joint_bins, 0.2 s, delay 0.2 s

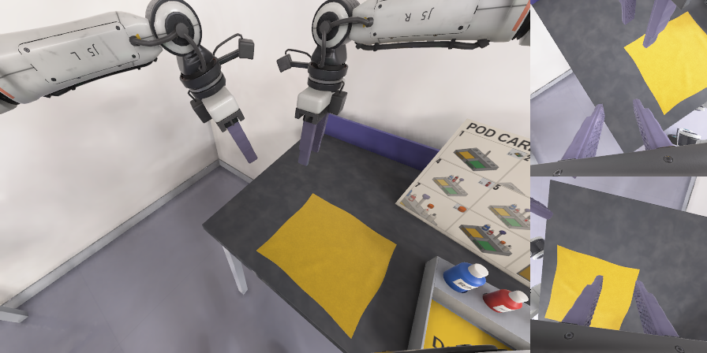R joints 120 25 -120 81 -60 80 -4, 520 -153 224, -1 0 -100, 77 -64 -1, 53. L joints 101 23 -88 85 -78 77 -7, 522 5 243, 12 -32 -94, -94 -35 0, 49. Torso joints 383. Base. Head -5 46. Camera 150 -7 533, 69 -6 -72, -9 -100 0

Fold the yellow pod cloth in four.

128 128 128 128 128 128 128 105 128 128 128 128 128 128 128 97 128 128 128 104 128 128
